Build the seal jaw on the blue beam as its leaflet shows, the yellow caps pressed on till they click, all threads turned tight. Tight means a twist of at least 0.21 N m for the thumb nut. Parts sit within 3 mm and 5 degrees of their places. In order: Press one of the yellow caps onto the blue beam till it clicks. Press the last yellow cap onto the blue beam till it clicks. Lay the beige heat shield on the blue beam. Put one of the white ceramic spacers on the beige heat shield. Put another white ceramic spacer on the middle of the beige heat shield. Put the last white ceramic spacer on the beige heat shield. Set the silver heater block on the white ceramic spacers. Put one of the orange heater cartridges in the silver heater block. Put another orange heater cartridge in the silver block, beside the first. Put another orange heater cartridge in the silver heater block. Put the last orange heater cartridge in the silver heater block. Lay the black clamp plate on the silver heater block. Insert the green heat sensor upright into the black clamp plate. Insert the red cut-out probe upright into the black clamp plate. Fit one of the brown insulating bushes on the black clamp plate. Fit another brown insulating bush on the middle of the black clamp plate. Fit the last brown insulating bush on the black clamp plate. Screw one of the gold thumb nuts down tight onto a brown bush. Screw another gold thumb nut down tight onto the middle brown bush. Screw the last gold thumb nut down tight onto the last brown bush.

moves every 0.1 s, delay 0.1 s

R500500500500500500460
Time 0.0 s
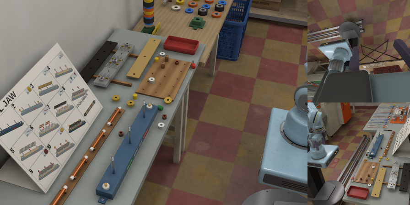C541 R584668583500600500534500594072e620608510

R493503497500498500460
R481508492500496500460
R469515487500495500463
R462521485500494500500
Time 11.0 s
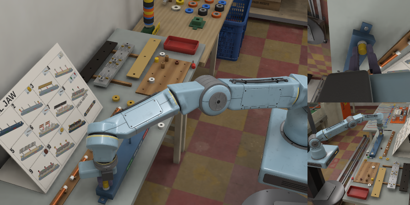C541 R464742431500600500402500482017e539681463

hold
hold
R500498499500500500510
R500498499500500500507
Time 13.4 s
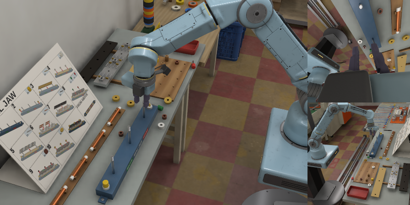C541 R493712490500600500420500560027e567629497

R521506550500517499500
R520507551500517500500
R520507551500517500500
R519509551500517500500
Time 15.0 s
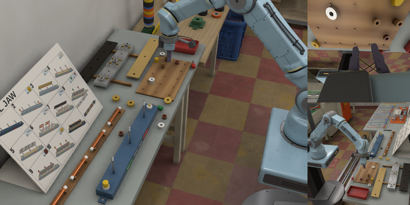C541 R515733581500600499512501599027e571638535

R481518541500513500500
R478515531500510500500
R478511522500507500500
R480509514500505500500
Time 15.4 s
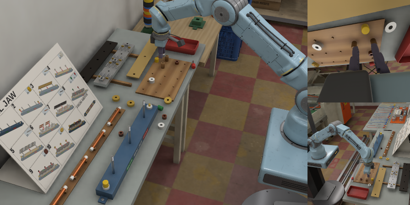C541 R508739596501600499529500596027e563655545

R487505508501503501500
hold
R499500500
R500500500500500500500
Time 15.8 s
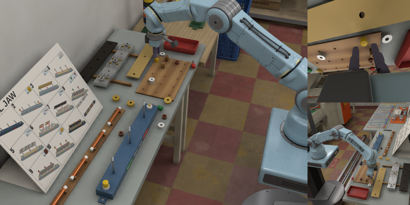C541 R502742600500600500534500594027e559663548

hold
hold
R500504500
R500508500
R500511500
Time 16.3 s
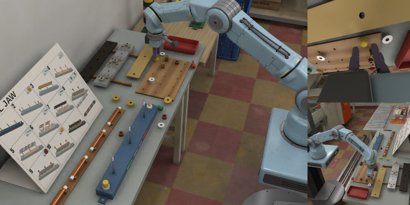C541 R502743600500600500533500594027e559664548

R500512500
R501511501
R501509502
R501505502
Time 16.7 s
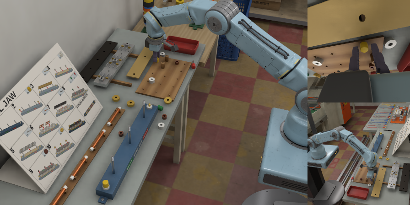C541 R502747600500600500533500594027e558666549

R500503501
R500501501
hold
hold
R500500500500500500482
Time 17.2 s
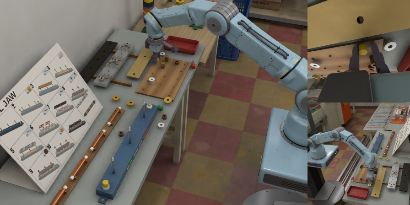C541 R503749601500600500534500594027e558667549

hold
hold
hold
hold
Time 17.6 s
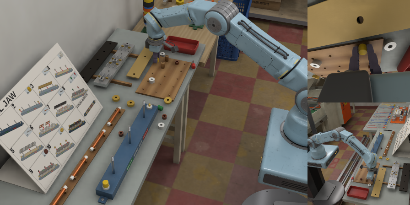C541 R503749601500600500534500594017e558667549

hold
R500498499
R500491495
R499484488
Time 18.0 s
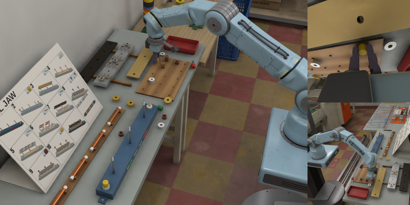C541 R503748600500600500534500594017e558667549

R497479475
R495478463
R495481456
R495486452
